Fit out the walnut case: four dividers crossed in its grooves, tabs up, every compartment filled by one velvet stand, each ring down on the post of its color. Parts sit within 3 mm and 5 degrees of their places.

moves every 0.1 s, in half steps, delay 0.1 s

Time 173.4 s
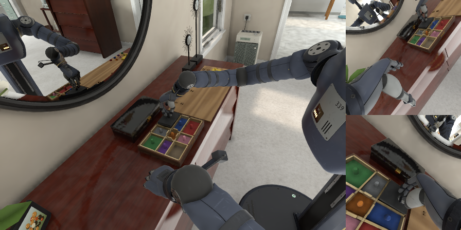C540 R480650432502600498411502546006t515536624i524557625m506557626r490543556l478542551e571622458 L486626318500600500564500423096t515512623i521394624m504394625r487393622l472396602e547574234

R502514496507500502500
R503522494508500503500
R502528496506500503500
R501524499
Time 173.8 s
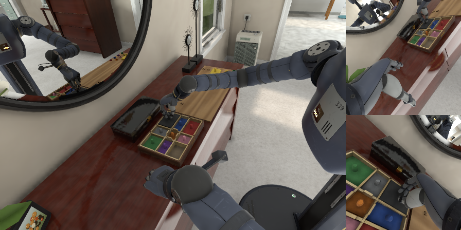C540 R481654431500600503411499545006t514536625i523557625m506557626r490543556l478541551e572624458 L486626318500600500564500423096t515512623i521394624m504394625r487393622l472396602e547574234

R501518499501500501500
hold
R500502500
hold
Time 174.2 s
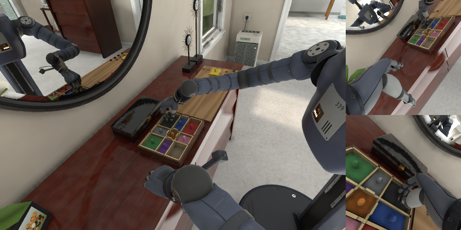C540 R481657431499600503411498545006t514536625i524557625m506557626r490543556l478541551e573625457 L486626318500600500564500423096t515512623i521394624m504394625r487393622l472396602e547574235

hold
Rt500507498i500498499m500496498
R500498500t500502500i500499500m500499500
R500496500t500499500i500501500m500501500
R500494500
R500480500t500498500i500502500m500502500
R504464504t500497500i500503500m500503500
R518454525t500494500i500507500m500507500r500499502l500500501
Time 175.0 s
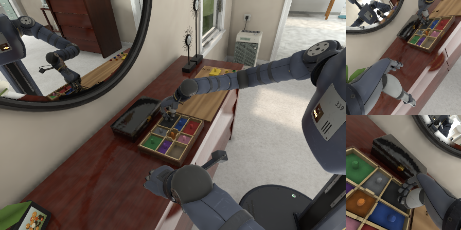C540 R481653431499600503411498545011t514534625i524559625m506559626r490543556l478541551e572624458 L486626318500600500564500423096t515512623i521394624m504394625r487393622l472396602e547574234

R532456549i500505500m500505499r500498503
R547470574499500499500r500496504l501498505e549478558
R558488588r500498506l501499503
R562498593m501500500
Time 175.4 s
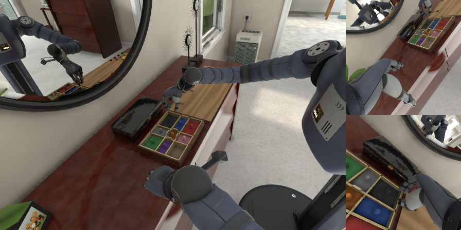C540 R488646444499600503411498546021t514529625i524565625m506565625r490540560l478540555e582620469 L486626318500600500564500423096t515512623i521394624m504394625r487393622l472396602e547574234

R562500593r500501503l500500502
R563500594497502500500r500500502
R562502595r500500502
R562502595l500500502
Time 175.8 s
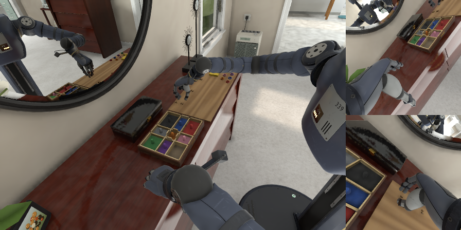C540 R502646464499600502411498546022t514528625i524565625m507565625r490540565l478540557e601615480 L486626318500600500564500423096t515512623i521394624m504394625r487393622l472396602e547574234

R562502595e585446538
R562502593r500500501e584436534
R562502593l501500501
R562502595l501499501
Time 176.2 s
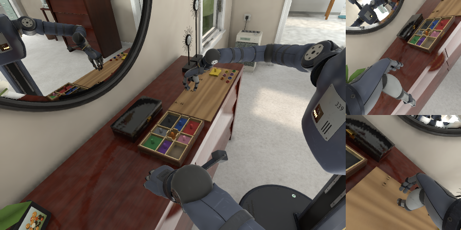C540 R515647484499600502411499546022t514528625i524565625m507565625r490540566l478540559e619602488 L486626318500600500564500423096t515512623i521394624m504394625r487393622l472396602e547574234

R562502595
R563502594497502500500
R562502593
R561502594
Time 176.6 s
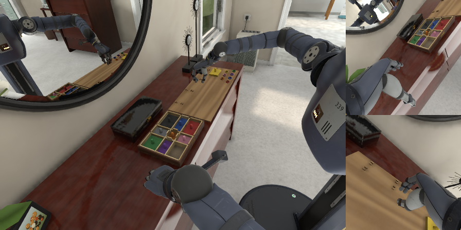C540 R529647505499600500412499547022t514528625i524565625m507565625r490540566l479539560e632584489 L486625318500600500564500423096t515512623i521394624m504394625r487393622l472396602e547574234

R562502595
R562500595
R562500595
R563502594
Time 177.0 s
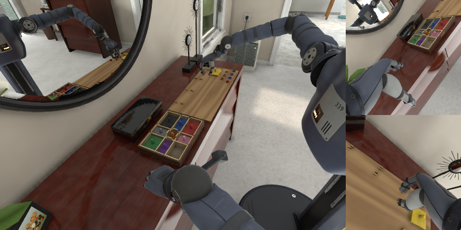C540 R542647525499600500412499547022t514528625i524565625m507565625r490540566l479539560e636572488 L486626318500600500564500423096t515512623i521394624m504394625r487393622l472396602e547574234

R561502591499502499500
R554502581
R544504568
R534502551
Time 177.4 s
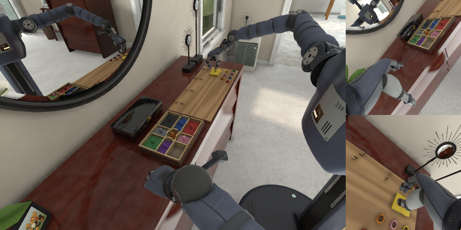C540 R555648544500600499412500548022t514528625i524565625m507565625r490540566l479539560e636574488 L486625318500600500564500423096t515512623i521394624m504394625r487393622l472396602e547574234

R523500533
R512500516
R504500504500500500500
hold
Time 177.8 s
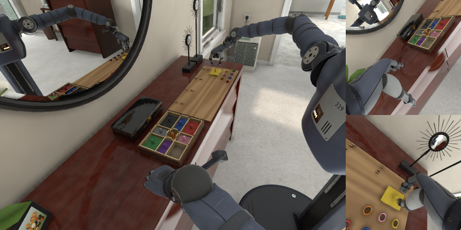C540 R559648550500600499412500548022t514528625i524565625m507565625r490540566l479539560e636576489 L486626318500600500564500423096t515512623i521394624m504394625r487393622l472396602e547574234

hold
R497518497
R497536497501500499500
R497542497
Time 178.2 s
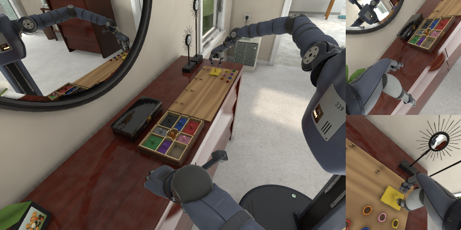C540 R559651550500600499412500548022t514528625i524565625m507565625r490540566l479539560e635578489 L486625318500600500564500423096t515512623i521394624m504394625r487393622l472396602e547574234

R500534500
R500518500
hold
hold
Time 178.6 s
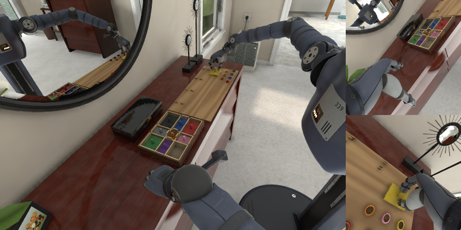C540 R558657550500600500412500548022t514528625i524565625m507565625r490540566l479539560e634580489 L486625318500600500564500423096t515512623i521394624m504394625r487393622l472396602e547574234

R500500500t501506499i500496500m500496500
Rt501507499i500495500m500495500
Ri500495500m500495500
Rt500504500i500495500m500495500
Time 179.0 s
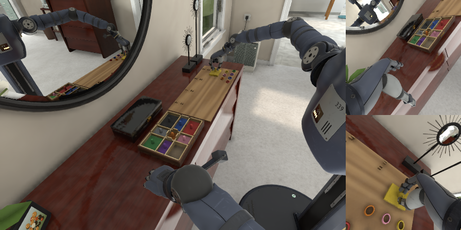C540 R558657550500600500412500548011t515534624i524560625m507560625r490540566l479539560e634580489 L486626318500600500564500423096t515512623i521394624m504394625r487393622l472396602e547574234

Rt500503500i500495500m500495500
Rt500498500i500495500m499500500
Ri500496500m500501499
Rt500506498i499499499m500497498r500500499
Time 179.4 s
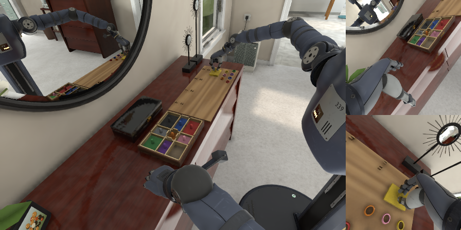C540 R558657550500600500412500548010t515533624i524555626m506559625r490540566l479539560e634580489 L486626318500600500564500423096t515512623i521394624m504394625r487393622l472396602e547574234

Rt501512497i499498498m500494498r500500497l500500498
Rt500508498i499500499m500496499
Ri499498499r500500497l501500497
Rt500507498i499496499m500496498r500500497
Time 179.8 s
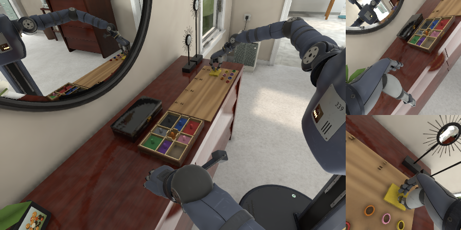C540 R558657550500600500412500548007t515535624i523557625m507558625r490540563l479539557e634580489 L486626318500600500564500423096t515512623i521394624m504394625r487393622l472396602e547574234

Rt500508498m499495498r500500497l501501497
Rr500500497
Rr500500497l500500498
R500496500l500500498
